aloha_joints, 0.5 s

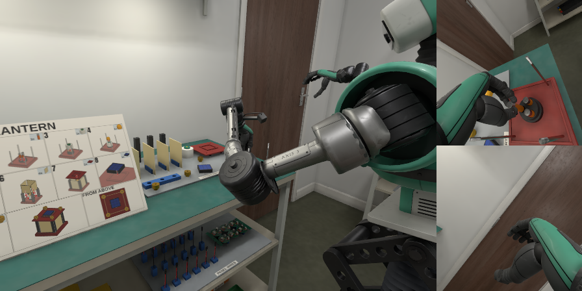R joints 68 95 -48 120 -133 35 -128, 567 -381 332, 64 -1 -77, 77 0 64, 71, tips 15 4 125, 21 90 125, 4 90 125, -12 90 122, -27 91 109. L joints 56 31 -40 95 70 -79 -27, 539 74 98, 2 0 -100, -36 93 -1, 6, tips 15 -36 125, 24 -57 125, 7 -57 126, -10 -43 56, -22 -42 51. Torso joints 223. Base. Camera -88 733 416, 73 -61 -30, -63 -77 4
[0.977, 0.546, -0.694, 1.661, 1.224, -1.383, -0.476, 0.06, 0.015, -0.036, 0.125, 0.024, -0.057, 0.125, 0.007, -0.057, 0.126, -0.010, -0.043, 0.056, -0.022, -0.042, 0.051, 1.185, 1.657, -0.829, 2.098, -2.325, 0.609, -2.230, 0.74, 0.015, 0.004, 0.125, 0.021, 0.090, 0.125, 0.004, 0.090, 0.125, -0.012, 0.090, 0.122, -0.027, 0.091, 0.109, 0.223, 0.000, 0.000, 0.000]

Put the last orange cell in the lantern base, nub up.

[0.956, 0.547, -0.700, 1.654, 1.214, -1.358, -0.491, 0.00, 0.015, -0.048, 0.121, 0.023, -0.052, 0.123, 0.006, -0.050, 0.123, -0.011, -0.043, 0.056, -0.021, -0.041, 0.051, 1.185, 1.657, -0.829, 2.098, -2.325, 0.608, -2.230, 0.74, 0.015, 0.005, 0.124, 0.021, 0.090, 0.125, 0.004, 0.091, 0.125, -0.012, 0.090, 0.122, -0.028, 0.093, 0.108, 0.223, 0.000, 0.000, 0.000]
